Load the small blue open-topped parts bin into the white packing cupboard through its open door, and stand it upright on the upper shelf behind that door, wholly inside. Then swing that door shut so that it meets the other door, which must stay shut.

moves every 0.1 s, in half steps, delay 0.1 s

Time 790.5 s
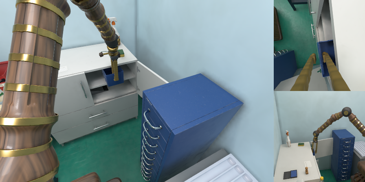C542 R452665481494599511461487591032

R501420494502502510500
R506428482506504517490
R512460466508508525500
R516490457511508530482
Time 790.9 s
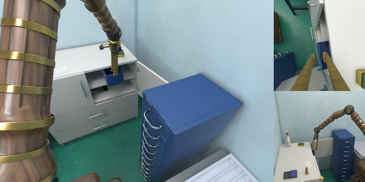C542 R453651478485598515465481592032

R514504457514508532500
R510524467514506532477
R506554482513504530500
R503580495515504529485
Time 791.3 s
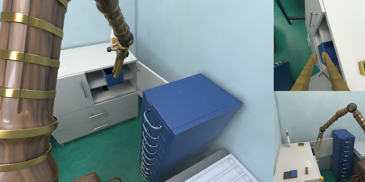C542 R456653470467591524475467591022

R500588502515504529500
R495580512514504525495
R488564528513502518500
R483540541509502510500
